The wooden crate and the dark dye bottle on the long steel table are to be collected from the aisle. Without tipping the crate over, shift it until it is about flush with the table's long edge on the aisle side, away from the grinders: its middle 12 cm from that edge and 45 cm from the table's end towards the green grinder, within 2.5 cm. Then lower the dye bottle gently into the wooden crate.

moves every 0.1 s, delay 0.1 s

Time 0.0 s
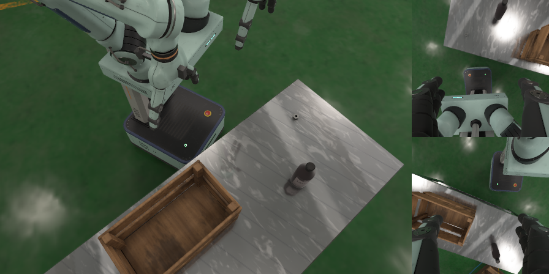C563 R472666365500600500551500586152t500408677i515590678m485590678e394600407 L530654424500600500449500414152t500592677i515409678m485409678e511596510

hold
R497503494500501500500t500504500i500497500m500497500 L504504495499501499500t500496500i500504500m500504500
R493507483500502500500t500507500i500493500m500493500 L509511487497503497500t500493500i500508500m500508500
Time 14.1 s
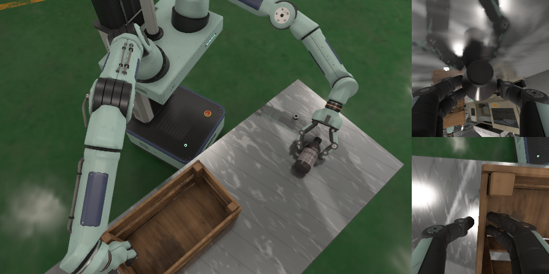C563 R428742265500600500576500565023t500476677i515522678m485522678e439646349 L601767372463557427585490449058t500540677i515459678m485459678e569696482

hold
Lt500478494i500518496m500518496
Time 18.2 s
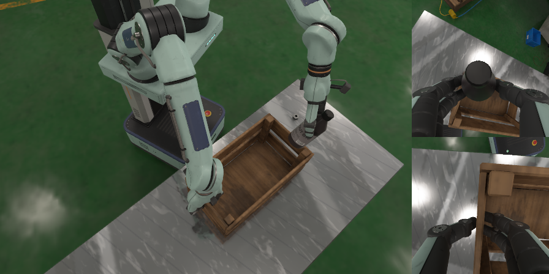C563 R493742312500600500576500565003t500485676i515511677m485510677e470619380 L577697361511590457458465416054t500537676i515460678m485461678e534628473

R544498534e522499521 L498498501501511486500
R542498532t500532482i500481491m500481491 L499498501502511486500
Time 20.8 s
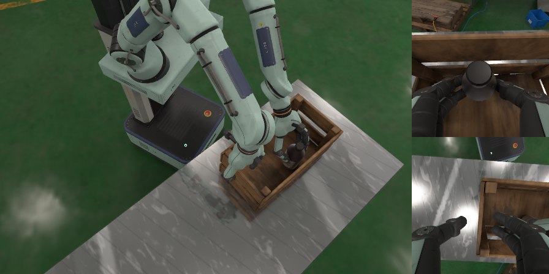C563 R523719334501600500576499565057t500459676i515538678m485538678e474611398 L575749361534582453424495435054t500538676i515461678m485461678e525638459

R489470490 L499503500
R494485495 L499501500
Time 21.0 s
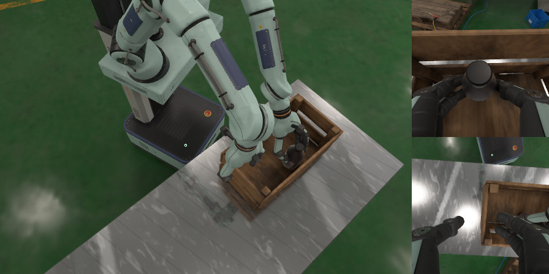C563 R520710331501600500576499565068t500453676i515544678m485544678e470608398 L576750361534581453424495435054t500538676i515461678m485461678e525639458

R497495498 L500500500
hold
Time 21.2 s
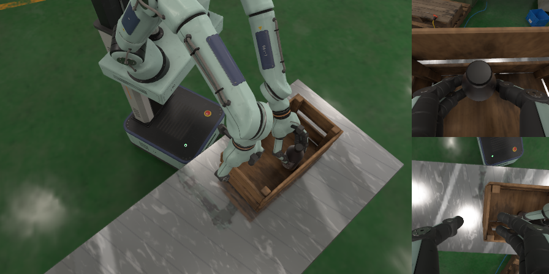C563 R518706330501600500576499565070t500453676i515545678m485545678e469607398 L575751361534582453424495435054t500538676i515461678m485461678e525639458

L500499501
L500499501t500484496i500514497m500513497
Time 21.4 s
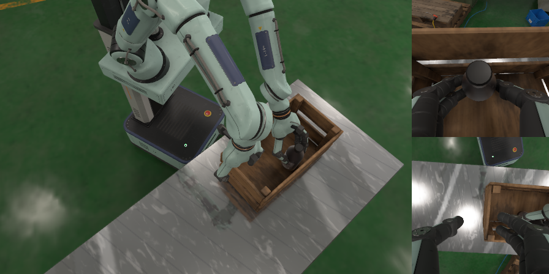C563 R518706330500600500576500565070t500453676i515545678m485545678e469607398 L575751361534581453424495435054t500538676i515461678m485461678e525640458

Lt500495499i500505499m500505499
L500498500t500501500i500499500m500499500
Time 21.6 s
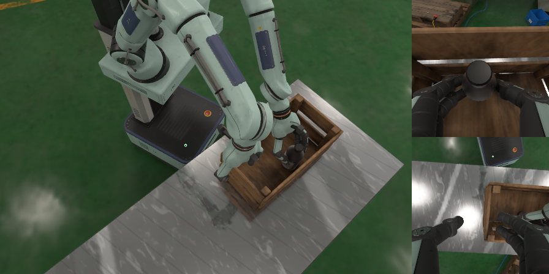C563 R518706330500600500576500565070t500453676i515545678m485545678e469608398 L575751361534581453424495435054t500538676i515461678m485461678e525639458

hold
Li500499500m500499500
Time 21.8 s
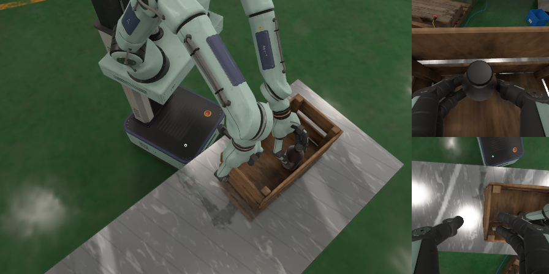C563 R518706330500600500576500565070t500453676i515545678m485545678e469608398 L576751361534582453424495435057t500539676i515460678m485460678e525639458

Lt500500499
Lt500502500i500498500m500497500
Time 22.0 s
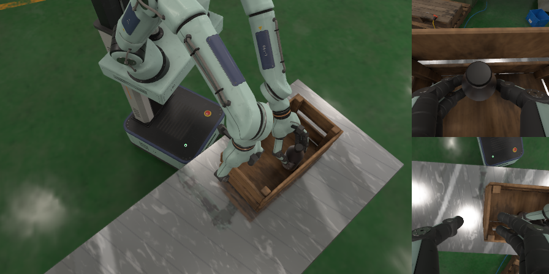C563 R518706330500600500576500565070t500453676i515545678m485545678e469608398 L575751361534581453424495435059t500540676i515458678m485459678e525639458

L500498501t500508500i500494500m500493500
L500495501t500512500i500490500m500489500
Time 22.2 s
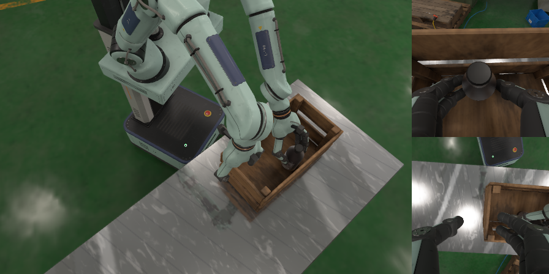C563 R518706330500600500576500565070t500453676i515545678m485545678e469608398 L576751361534581453424495435061t500541676i515458678m485458678e525639458

L499486500t500512500i500489500m500489500
L500474500t500510500i500491500m500491500
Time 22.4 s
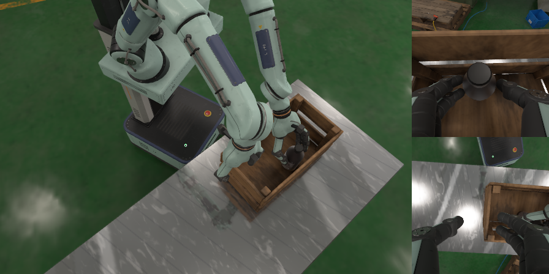C563 R518706330500600500576500565070t500453676i515545678m485545678e469608398 L576750361534581453424495435068t500545676i515454678m485455678e525639459

L500461500i500495500m500496500
L500452501i500498500m500498500e507479521
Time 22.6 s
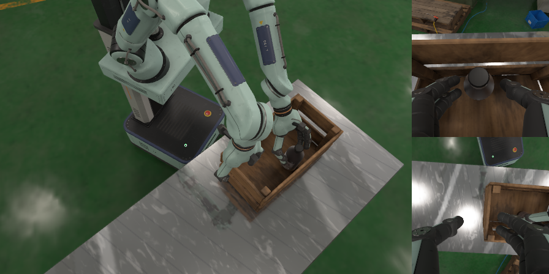C563 R518706330500600500576500565070t500453676i515545678m485545678e469608398 L575744361534581453424495435086t500554676i515446678m485446678e525636461

L500448500t500501500
L501448500
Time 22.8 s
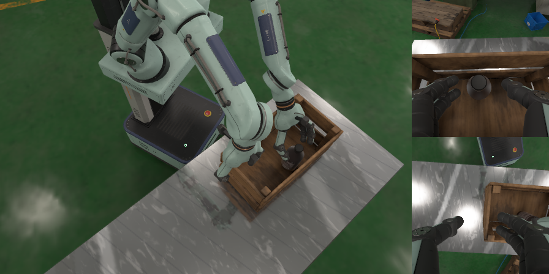C563 R518706330500600500576500565070t500453676i515545678m485545678e469608398 L575734361535581453424495435090t500557676i515445678m485445678e526631465

L499449500
R500500500 L500450500
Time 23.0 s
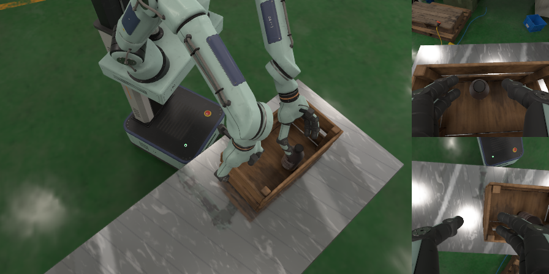C563 R518706330500600500576500565070t500453676i515545678m485545678e469608398 L575723361535581453424495435090t500557676i515445678m485445678e527627469

L500457500
L500467500
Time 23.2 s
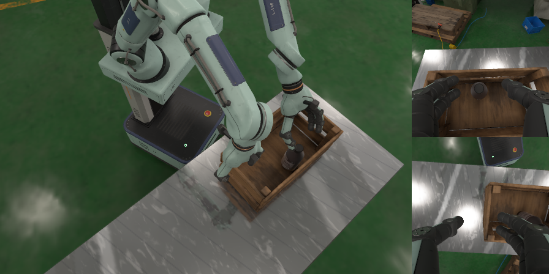C563 R518706330500600500576500565070t500453676i515545678m485545678e469608398 L575712361535581453424495435090t500557676i515445678m485445678e526623473

L500483500
hold
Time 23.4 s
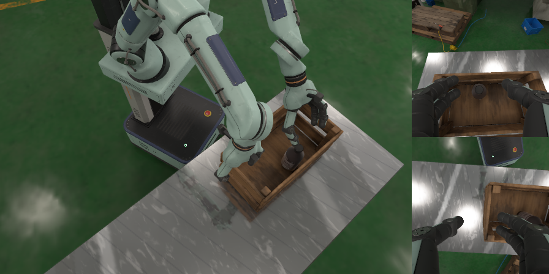C563 R518706330500600500576500565070t500453676i515545678m485545678e469608398 L575704361534581453424495435090t500557676i515445678m485445678e526621475

hold
hold
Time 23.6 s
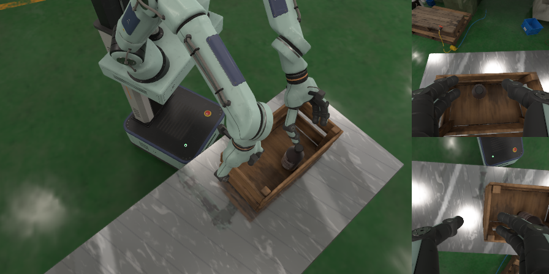C563 R518706330500600500576500565070t500453676i515545678m485545678e469608398 L575703361534581453424495435090t500557676i515445678m485445678e526621475

hold
hold
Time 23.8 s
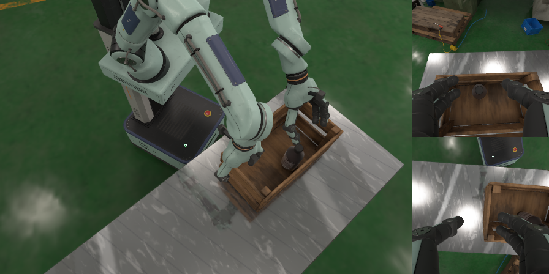C563 R518706330500600500576500565070t500453676i515545678m485545678e469608398 L575703361534581453424495435090t500557676i515445678m485445678e526621475

hold
hold
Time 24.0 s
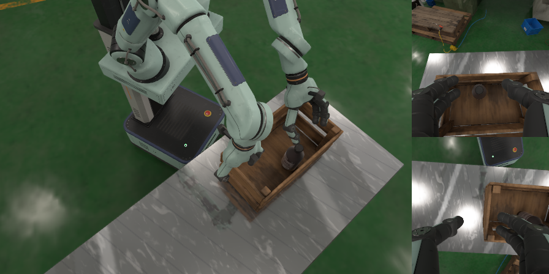C563 R518706330500600500576500565070t500453676i515545678m485545678e469608398 L575703361534581453424495435090t500557676i515445678m485445678e526621475

hold
hold
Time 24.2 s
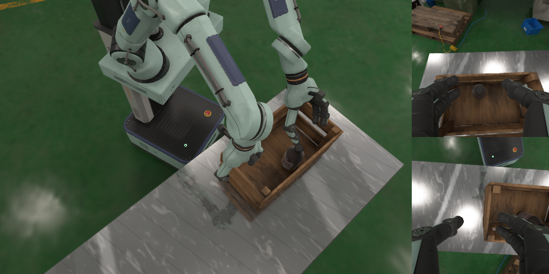C563 R518706330500600500576500565070t500453676i515545678m485545678e469608398 L575703361534581453424495435090t500557676i515445678m485445678e526621475

hold
hold
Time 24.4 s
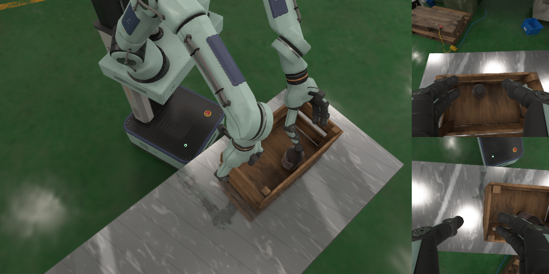C563 R518706330500600500576500565070t500453676i515545678m485545678e469608398 L575703361534581453424495435090t500557676i515445678m485445678e526621475

done
